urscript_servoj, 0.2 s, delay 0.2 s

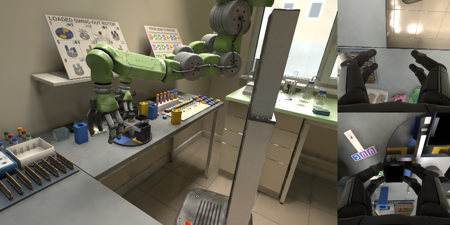R joints -36 50 6 24 32 -86 -106, 569 189 92, 5 17 -98, -97 25 0, 41, tips 19 -28 146, 18 29 146, -18 29 146, -18 -28 146. L joints 47 -4 78 26 44 -125 -17, 404 540 185, 0 0 -100, -97 24 0, 76, tips 18 46 147, 18 -46 146, -18 -47 147, -18 47 147. Torso joints 810. Base. Camera -13 1083 527, 31 -88 -35, -93 -35 7
servoj([-0.6229, 0.8739, 0.1132, 0.4234, 0.5568, -1.5063, -1.8510]) # right
rq_move(172) # right
set_thumb([0.019, -0.028, 0.146]) # right
set_index([0.018, 0.029, 0.146]) # right
set_middle([-0.018, 0.029, 0.146]) # right
set_ring([-0.018, -0.028, 0.146]) # right
servoj([0.8119, -0.0673, 1.3700, 0.4518, 0.7608, -2.1779, -0.2894]) # left
rq_move(100) # left
set_thumb([0.018, 0.046, 0.147]) # left
set_index([0.018, -0.046, 0.146]) # left
set_middle([-0.018, -0.047, 0.147]) # left
set_ring([-0.018, 0.047, 0.147]) # left
set_torso([0.810])
set_base([0.000, 0.000, 0.0000])

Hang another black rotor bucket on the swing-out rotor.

servoj([-0.6230, 0.8759, 0.1110, 0.4219, 0.5562, -1.5052, -1.8514]) # right
rq_move(160) # right
set_thumb([0.019, -0.032, 0.146]) # right
set_index([0.018, 0.032, 0.146]) # right
set_middle([-0.018, 0.032, 0.146]) # right
set_ring([-0.018, -0.032, 0.146]) # right
rq_move(131) # left
set_thumb([0.018, 0.040, 0.147]) # left
set_index([0.018, -0.029, 0.145]) # left
set_middle([-0.018, -0.030, 0.146]) # left
set_ring([-0.018, 0.030, 0.146]) # left
